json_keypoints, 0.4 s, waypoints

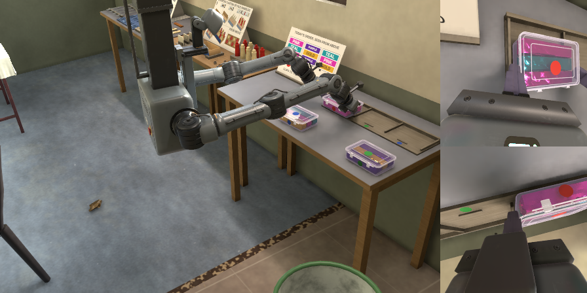R 839 -120 852, 60 32 -73, -34 93 12, 0. L 797 67 851, 59 -19 -78, 4 -96 27, 0. Base. Camera -265 -1666 1857, 23 81 -54, 95 -32 -6
{"right": {"points": [766.4, -158.0, 939.7, 842.1, -129.1, 850.6, 835.2, -110.5, 853.1]}, "left": {"points": [726.1, 90.8, 945.1, 797.3, 57.9, 853.8, 796.4, 77.1, 848.4]}, "base": [0.0, 0.0, 0.000]}

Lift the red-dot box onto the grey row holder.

{"right": {"points": [756.3, -175.6, 941.1, 832.3, -146.5, 852.3, 825.5, -127.9, 854.8]}, "left": {"points": [694.4, 97.9, 936.8, 766.5, 66.1, 845.9, 765.6, 85.4, 840.6]}}
